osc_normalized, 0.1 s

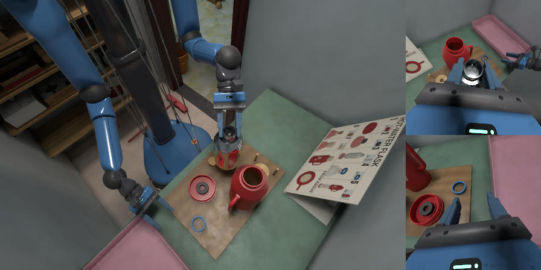R 539 -302 101, 80 19 -57, 23 -97 -1, 61. L 538 15 336, 61 -54 -58, -66 -75 0, 43. Base. Camera 741 -228 867, -41 29 -86, 65 75 -6

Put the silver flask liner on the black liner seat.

[0.000, 0.000, 0.000, 0.000, 0.000, 0.000, -0.30, -0.010, -0.142, -0.023, 0.002, 0.000, -0.064, 0.30, 0.000, 0.000, 0.000]
